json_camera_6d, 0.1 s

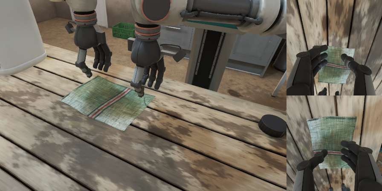R -160 -87 585, -2 78 62, 50 -53 68, 35, tips 0 -27 145, 23 26 146, 0 26 146, -23 26 146. L 7 -26 510, -2 78 62, -50 53 -68, 35, tips 0 27 145, 23 -26 147, 0 -26 147, -23 -26 147. Base. Camera 402, 2 -78 -62
{"right": {"position": [-0.160, -0.087, 0.585], "rotation": [-0.869, -0.319, 0.380, 0.495, -0.534, 0.685], "gripper": 0.035, "thumb": [0.000, -0.027, 0.145], "index": [0.023, 0.026, 0.146], "middle": [0.000, 0.026, 0.146], "ring": [-0.023, 0.026, 0.146]}, "left": {"position": [0.007, -0.026, 0.510], "rotation": [0.864, 0.326, -0.385, -0.504, 0.533, -0.680], "gripper": 0.035, "thumb": [0.000, 0.027, 0.145], "index": [0.023, -0.026, 0.147], "middle": [0.000, -0.026, 0.147], "ring": [-0.023, -0.026, 0.147]}, "base": [0.000, 0.000, 0.000]}

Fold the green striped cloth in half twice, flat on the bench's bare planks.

{"right": {"position": [-0.159, -0.087, 0.584], "rotation": [-0.869, -0.320, 0.378, 0.495, -0.535, 0.685], "gripper": 0.035, "thumb": [0.000, -0.028, 0.145], "index": [0.023, 0.026, 0.146], "middle": [0.000, 0.026, 0.146], "ring": [-0.023, 0.026, 0.146]}, "left": {"position": [0.009, -0.025, 0.510], "rotation": [0.864, 0.327, -0.383, -0.504, 0.533, -0.680], "gripper": 0.036, "thumb": [0.000, 0.028, 0.145], "index": [0.023, -0.026, 0.147], "middle": [0.000, -0.026, 0.147], "ring": [-0.023, -0.026, 0.147]}, "base": [0.000, -0.036, 0.000]}
